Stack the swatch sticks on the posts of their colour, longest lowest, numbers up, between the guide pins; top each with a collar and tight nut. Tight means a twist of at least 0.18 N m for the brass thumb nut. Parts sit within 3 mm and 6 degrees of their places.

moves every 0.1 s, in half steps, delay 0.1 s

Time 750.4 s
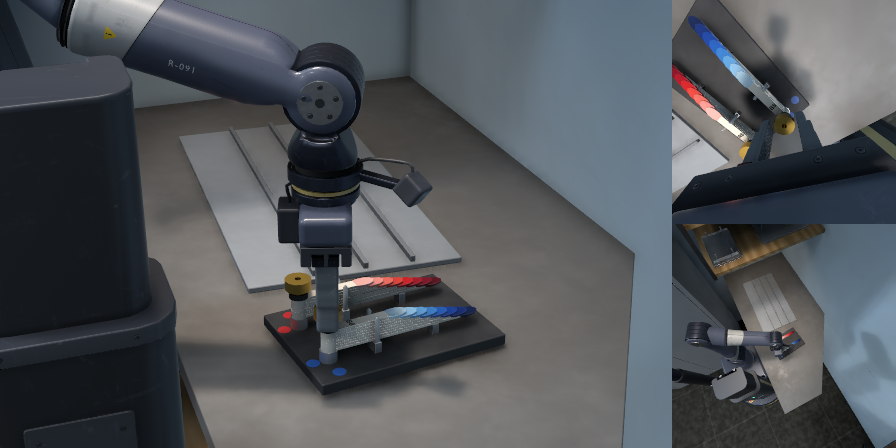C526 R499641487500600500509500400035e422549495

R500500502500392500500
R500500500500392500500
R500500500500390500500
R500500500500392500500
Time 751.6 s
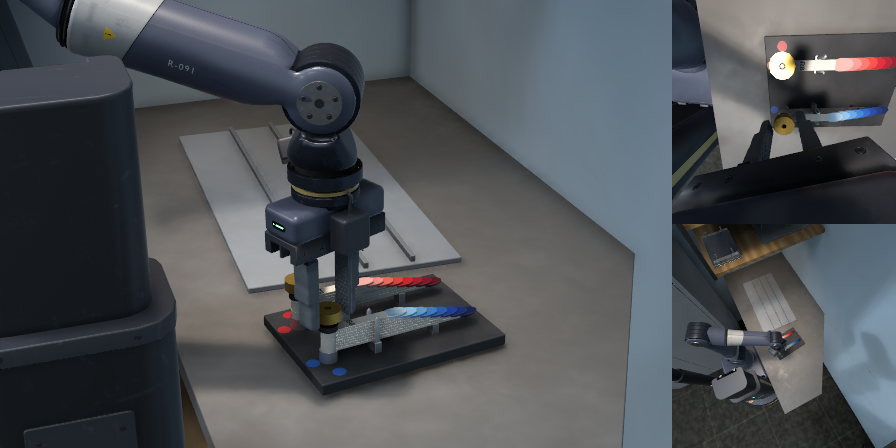C526 R499641487500600500574500567035e422549495

hold
R500500502500500500486
hold
hold
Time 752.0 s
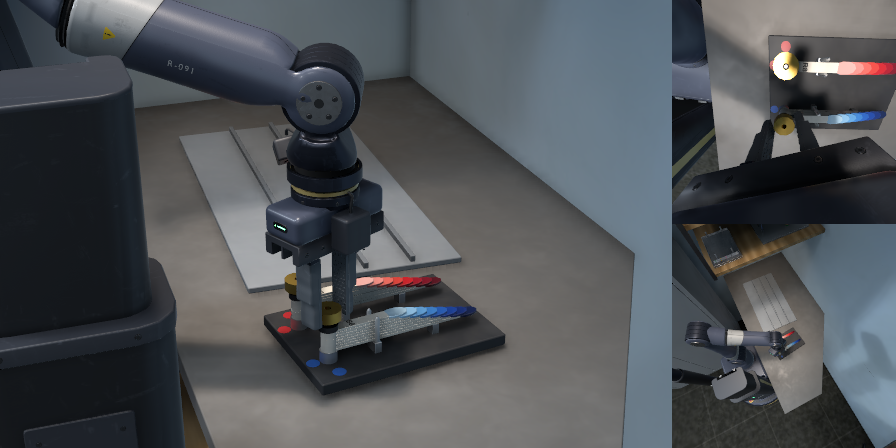C526 R499641487500600500573500569027e422549495

R502500500500502500493
R502500500500508500500
R502500500500544500500
R502500500500582500500
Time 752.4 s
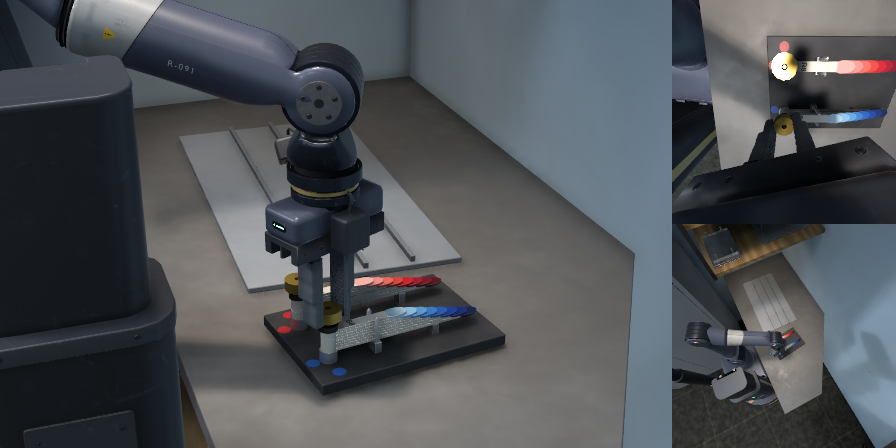C526 R499641487500600500577500564025e422549495

R502500500500600500500
R500500500500606500500
R500500500500606500500
R500500500500606500500
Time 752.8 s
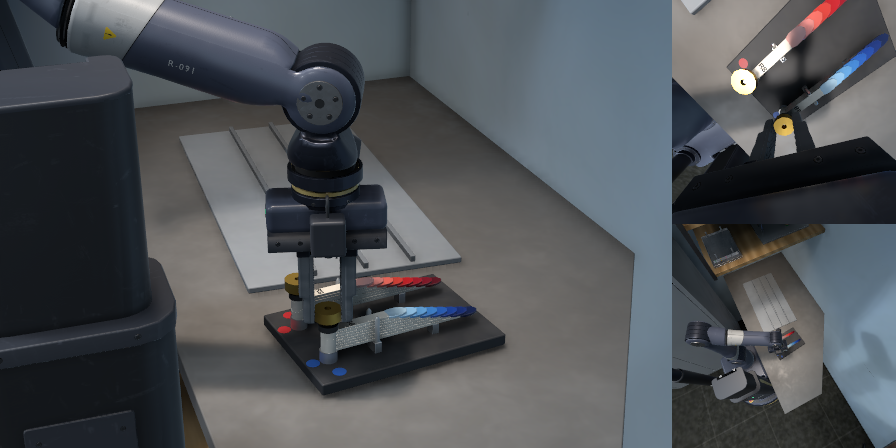C526 R499641487500600500600500494025e422549495

R500500500500604500500
R500500500500604500500
R500500500500604500500
R500498500500606500500
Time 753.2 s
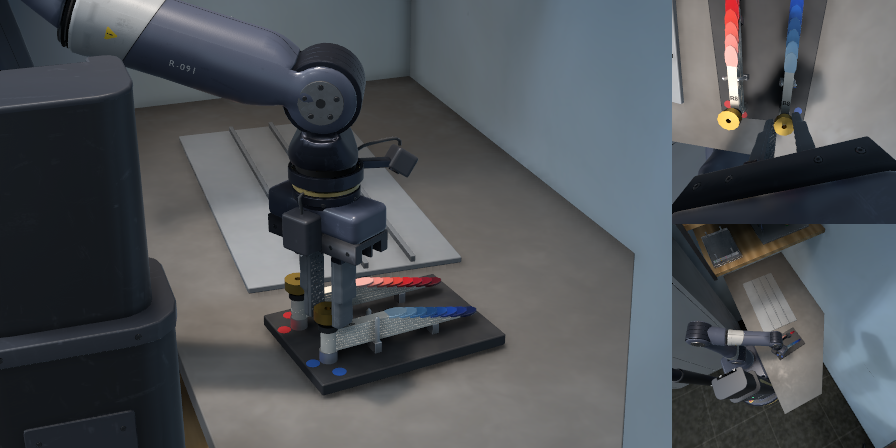C526 R499641487500600500567500426025e422549495

R500498502500606500500
R498498502500606500500
R498498502500604500500
R498498502500604500500
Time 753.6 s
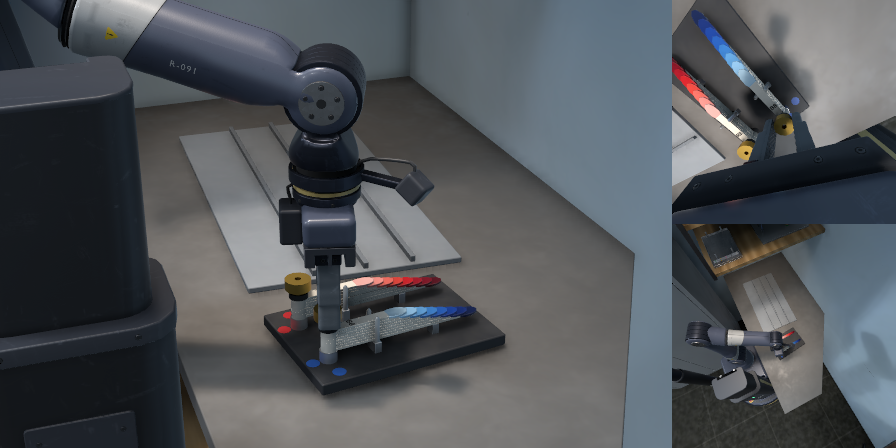C526 R499641487500600500494500400025e422549495

R500498502500604500500
R500498502500604500500
R500498502500604498500
R500498502500604498500
